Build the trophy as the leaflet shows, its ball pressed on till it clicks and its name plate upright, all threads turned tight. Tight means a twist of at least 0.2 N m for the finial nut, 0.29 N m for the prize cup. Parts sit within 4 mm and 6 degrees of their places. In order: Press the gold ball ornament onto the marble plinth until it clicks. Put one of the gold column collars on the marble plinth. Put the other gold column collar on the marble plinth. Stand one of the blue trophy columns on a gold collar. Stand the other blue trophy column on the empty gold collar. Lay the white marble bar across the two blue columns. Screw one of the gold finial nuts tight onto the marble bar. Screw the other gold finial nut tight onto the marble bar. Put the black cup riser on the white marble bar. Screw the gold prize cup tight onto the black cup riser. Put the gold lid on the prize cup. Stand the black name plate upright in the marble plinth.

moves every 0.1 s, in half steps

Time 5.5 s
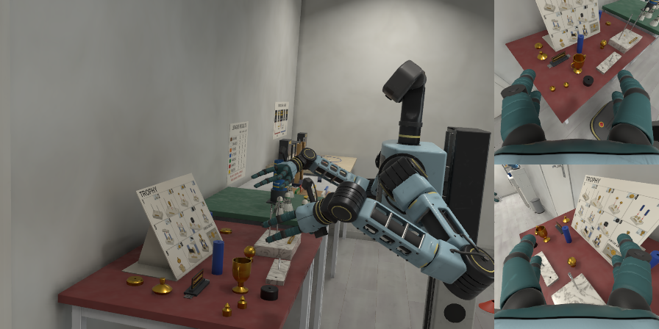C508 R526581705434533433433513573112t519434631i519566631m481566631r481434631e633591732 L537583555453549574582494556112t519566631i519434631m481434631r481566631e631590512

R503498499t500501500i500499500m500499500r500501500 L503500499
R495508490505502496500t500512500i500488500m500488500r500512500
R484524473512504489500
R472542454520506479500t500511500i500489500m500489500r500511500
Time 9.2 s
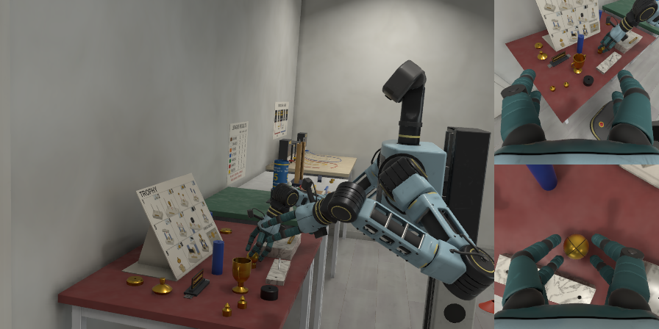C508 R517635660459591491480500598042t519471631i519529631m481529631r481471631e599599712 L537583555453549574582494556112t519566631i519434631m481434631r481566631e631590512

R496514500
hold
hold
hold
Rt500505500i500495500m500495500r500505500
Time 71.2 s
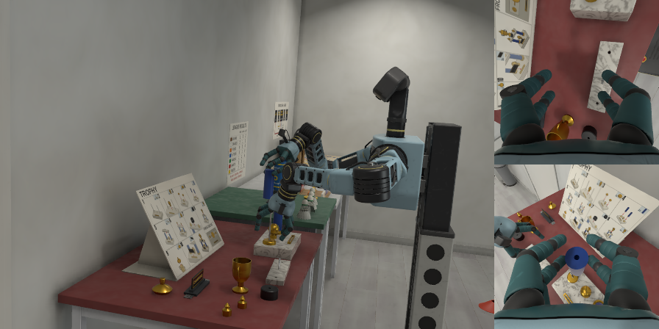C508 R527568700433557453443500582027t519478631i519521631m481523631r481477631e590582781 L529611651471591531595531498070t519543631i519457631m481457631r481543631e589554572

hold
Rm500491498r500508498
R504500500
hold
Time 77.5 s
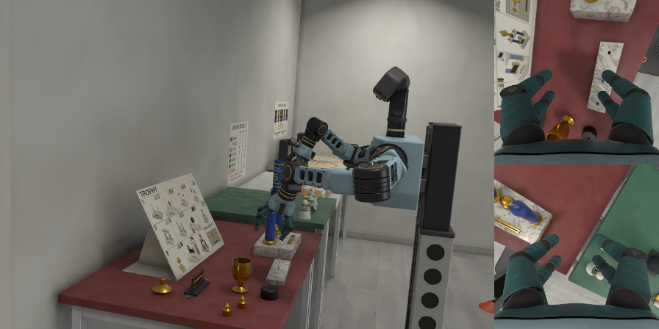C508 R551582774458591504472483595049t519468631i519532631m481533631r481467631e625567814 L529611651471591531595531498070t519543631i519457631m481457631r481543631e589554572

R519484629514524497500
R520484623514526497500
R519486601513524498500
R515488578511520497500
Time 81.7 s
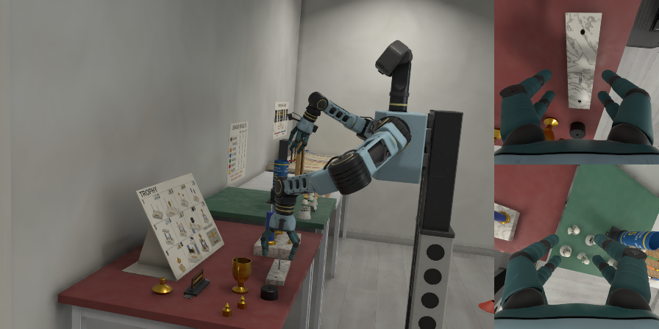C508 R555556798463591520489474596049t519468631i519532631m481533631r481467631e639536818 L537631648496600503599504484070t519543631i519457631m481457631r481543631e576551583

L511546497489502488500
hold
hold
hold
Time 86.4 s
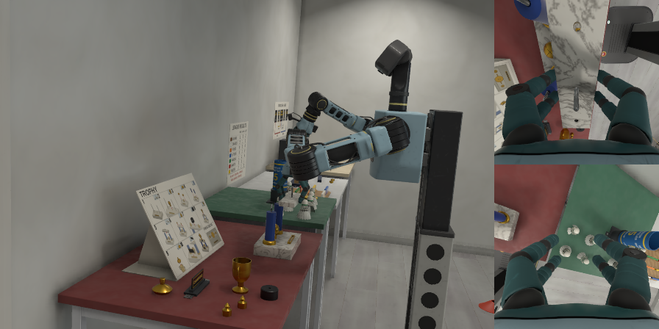C508 R555557798463591520489475596049t519468631i519532631m481533631r481467631e639535818 L548594709500600499597499476050t519533630i519467631m481467631r481533631e551551634

L489484545
L494492517
L499496502
hold
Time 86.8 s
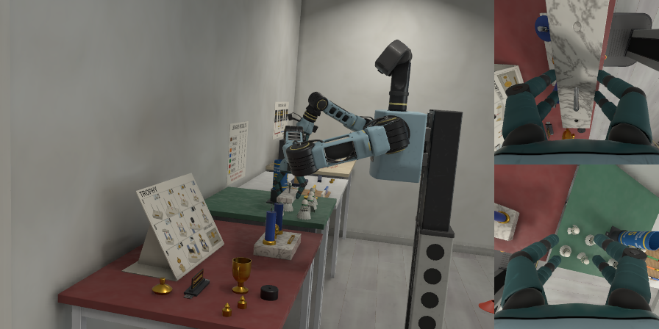C508 R555556798463591520489475596049t519468631i519532631m481533631r481467631e639535818 L547593715500600499597500477050t519533630i519467631m481467631r481533631e550550639

hold
hold
hold
hold
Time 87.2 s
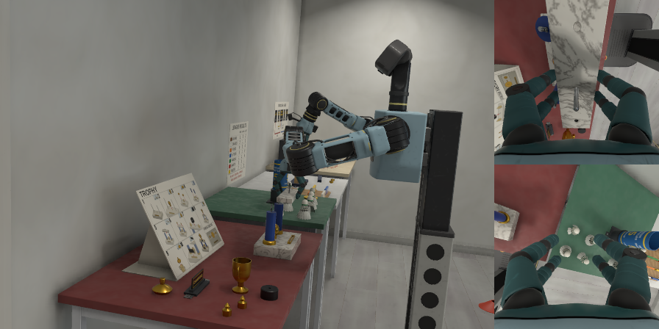C508 R555556798463591520489475596049t519468631i519532631m481533631r481467631e639535818 L547593715500600500597500477050t519533630i519467631m481467631r481533631e550550639

hold
hold
L488496500
L476496501
L464496506502500501500
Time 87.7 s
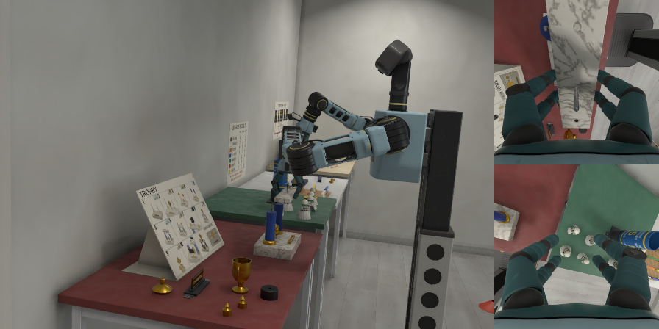C508 R555556798463591520489475596049t519468631i519532631m481533631r481467631e639535818 L544593715500600500597500477050t519533630i519467631m481467631r481533631e550549640

L461496506
L461498506
L466500505
L475502503501500503500
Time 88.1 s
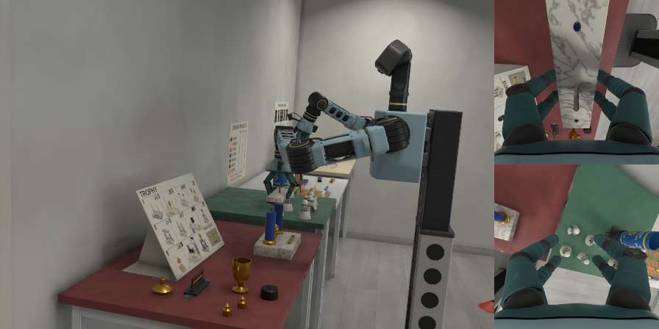C508 R555556798463591520489475596049t519468631i519532631m481533631r481467631e639535818 L537593717500600500597500477050t519533630i519467631m481467631r481533631e550548641

L482504503
L488506500
L493506500
L497506498
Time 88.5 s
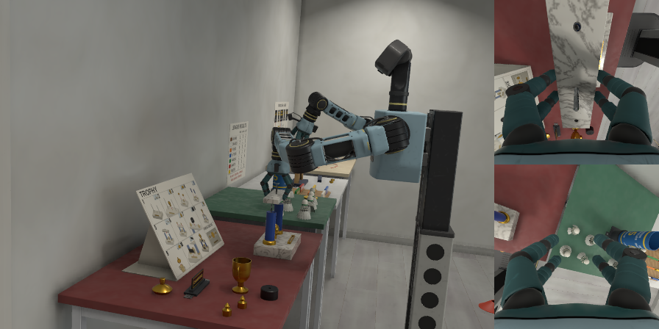C508 R555556798463591520489475596049t519468631i519532631m481533631r481467631e639535818 L535595717499600500597501477050t519533630i519467631m481467631r481533631e550548642

L501506498
L502508497
L502508497
L502510497
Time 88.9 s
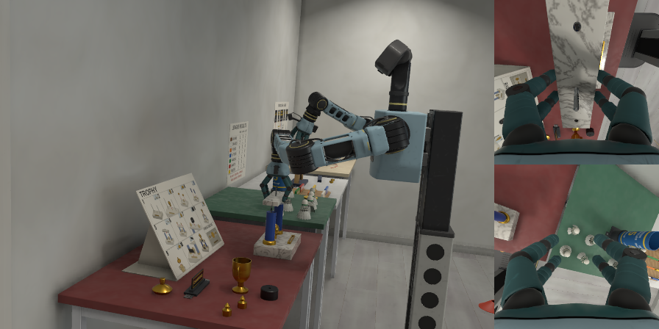C508 R555556798463591520489475596049t519468631i519532631m481533631r481467631e639535818 L535597717499600500597501477050t519533630i519467631m481467631r481533631e550549642

L502508497
L502506497
hold
hold
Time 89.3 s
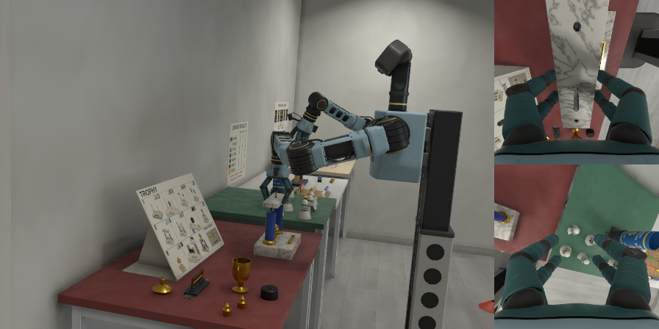C508 R555556798463591520489475596049t519468631i519532631m481533631r481467631e639535818 L535599717499600500597501477050t519533630i519467631m481467631r481533631e551549642

hold
L501506498
L501518498
L504526498
L502526497
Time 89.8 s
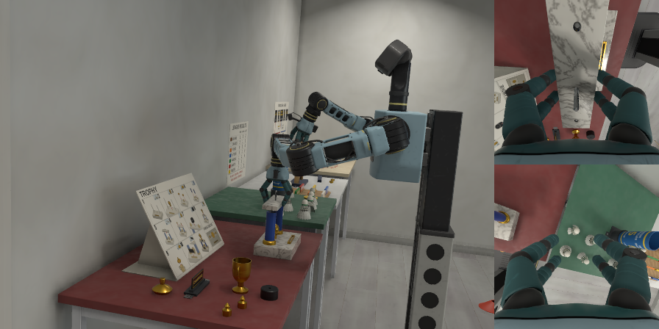C508 R555556798463591520489475596049t519468631i519532631m481533631r481467631e639535818 L534602717499600500597501477050t519533630i519467631m481467631r481533631e551550642

L502516497
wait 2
L502500497t500487498i500523495m500522495r500478495
Lt500496500i500508499m500508499r500492499
Lt500501500i500499500m500499500r500501500
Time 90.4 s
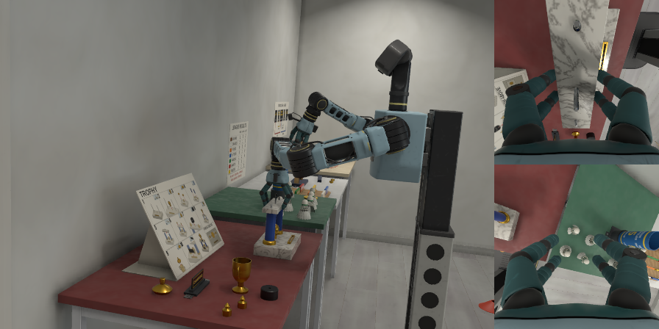C508 R555556798463591520489475596049t519468631i519532631m481533631r481467631e639535818 L535604717499600500597501477052t519534631i519466631m481466631r481534631e551551642

Lt500503500i500497500m500497500r500503500
L501500498t500505500i500495500m500495500r500505500
Lt500509500i500491500m500491500r500510500
Lr500508500
Lt500505500i500495500m500495500r500505500
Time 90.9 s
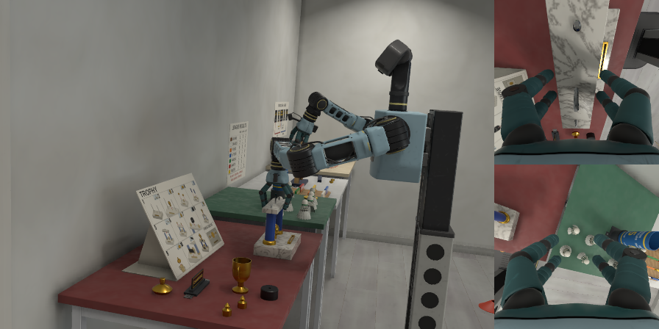C508 R555556798463591520489475596049t519468631i519532631m481533631r481467631e639535818 L535604717499600500597501477067t519542631i519458631m481458631r481541631e551551642

hold
hold
L502496497
L502484497
L502466497500498500500
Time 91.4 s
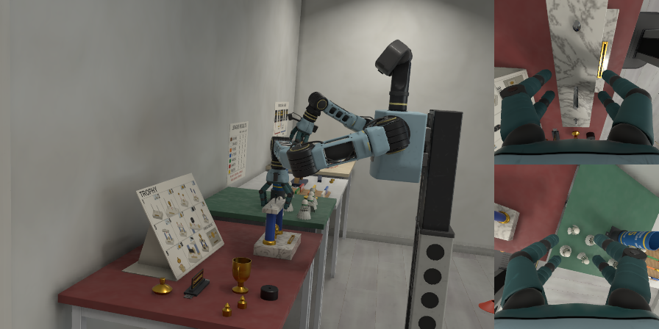C508 R555556798463591520489475596049t519468631i519532631m481533631r481467631e639535818 L535603717499600500597501477070t519543631i519457631m481457631r481543631e551551642

L502452489501486503500
L500446477503470507500
L493450439506446513500
L485458403508426517500e500504408
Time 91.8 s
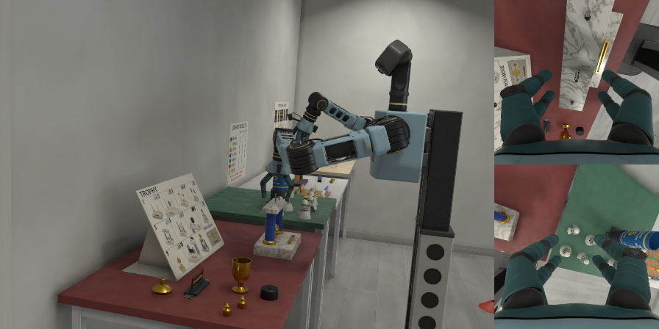C508 R555557799463591519489475596049t519468631i519532631m481533631r481467631e639535818 L534594711493600502600507498070t519543631i519457631m481457631r481543631e550549637

L478470376510418518500e510510381
L475478367513420517500e520508376
L471484364512426515500e530502375
L468488365513430513500
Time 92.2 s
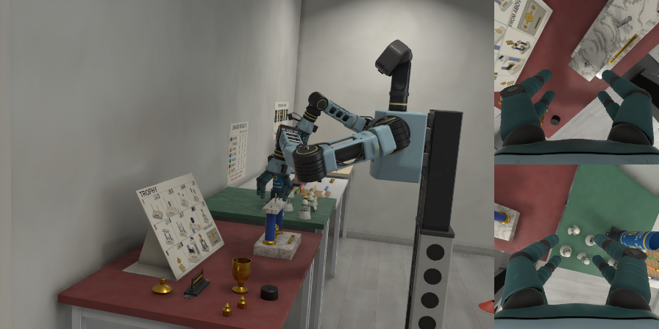C508 R555556798463591519489475596049t519468631i519532631m481533631r481467631e639535818 L529590689482598504588515544070t519543631i519457631m481457631r481543631e553550616

L466492366514430511500
L463496366515432509500
L460498367516432508500
L457500368519432507500
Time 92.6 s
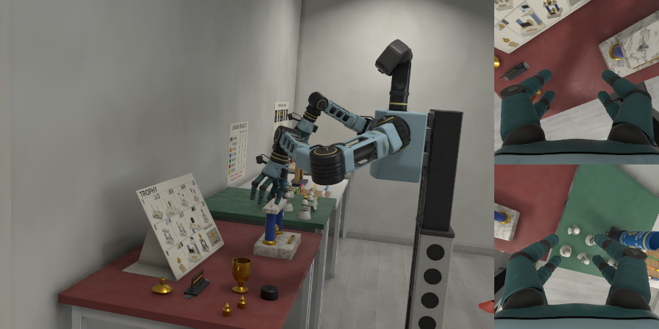C508 R555556798463591519489475596049t519468631i519532631m481533631r481467631e639535818 L523589666474597505562513577070t519543631i519457631m481457631r481543631e563548595

L457504368519432507500
L456508369520430505500
L456512369521430504500
L455516371522428502500
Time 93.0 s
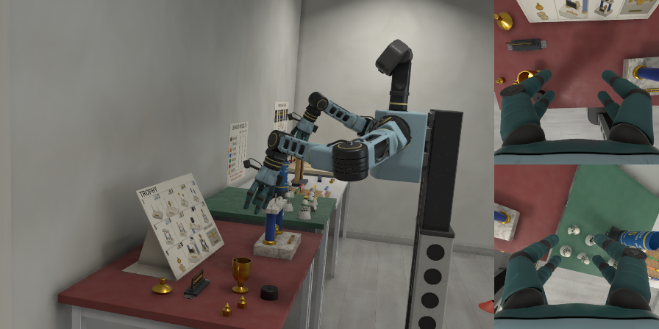C508 R555556798463591520489475596049t519468631i519532631m481533631r481467631e639535818 L515591644470595505525502597070t519543631i519457631m481457631r481543631e576542581

L457520372523426500500
L456524374524424499500
L458530375525420497500
L459536376526416495500
